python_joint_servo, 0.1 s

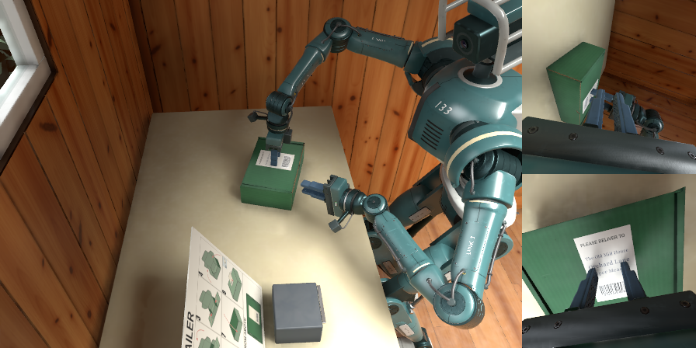R joints 102 21 -117 82 -77 68 68, 528 -106 88, 4 0 -100, -22 -98 0, 36. L joints 28 55 -62 133 161 36 -15, 443 83 143, 81 -56 -19, 20 -4 98, 15. Torso joints 353. Base. Camera 541 961 1023, 2 -73 -69, -100 -2 -2
right.servo_j([1.772, 0.372, -2.048, 1.423, -1.349, 1.190, 1.191])
right.gripper.move(0.036)
left.servo_j([0.495, 0.958, -1.082, 2.319, 2.815, 0.629, -0.261])
left.gripper.move(0.015)
torso.move(0.353)
base.move(0.000, 0.000, 0.000)

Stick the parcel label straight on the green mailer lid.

right.servo_j([1.784, 0.375, -2.042, 1.430, -1.342, 1.201, 1.192])
left.servo_j([0.518, 1.103, -1.078, 2.335, 2.781, 0.543, -0.132])
